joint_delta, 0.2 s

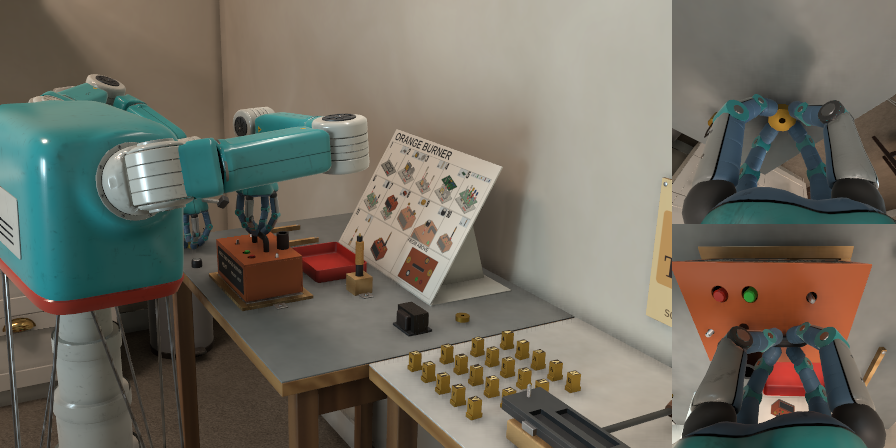R joints 92 31 -75 108 -86 88 -120, 360 -29 121, -2 -2 -100, 82 58 -2, 10, tips 0 -11 122, 13 0 122, 0 12 122, -13 0 122. L joints 74 70 -87 129 -102 71 -24, 348 260 15, 0 0 -100, -17 -99 0, 19, tips 0 15 123, 17 0 122, 0 -17 123, -15 0 122. Torso joints 391. Base. Camera -453 -1443 638, 55 78 -30, 81 -58 0

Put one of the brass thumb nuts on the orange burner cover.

R500502501505500500503490t500519488i466503470m500467474r535502467 L500500500501500500501485t501482489i473500483m503527483r525500483 B500500500
